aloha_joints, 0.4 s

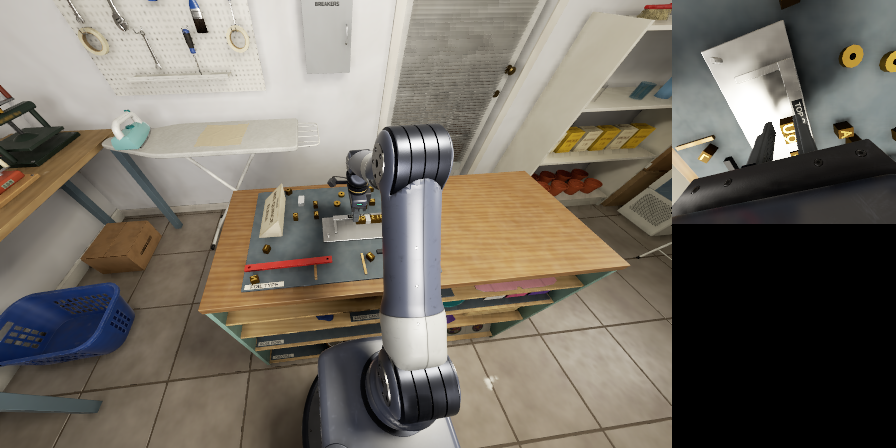R joints -1 44 74 0 62 -87, 575 12 60, 0 0 -100, 100 -3 0, 28. Torso joints 512. Base. Head -6 49. Camera 19 144 655, 66 -7 -75, -11 -99 0
[-0.024, 0.770, 1.292, -0.003, 1.077, -1.515, 0.26, 0.512, 0.000, 0.000, 0.000, -0.111, 0.849]

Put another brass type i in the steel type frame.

[-0.194, 0.719, 1.337, -0.001, 1.084, -1.258, 0.35, 0.512, 0.000, 0.000, 0.000, -0.111, 0.849]
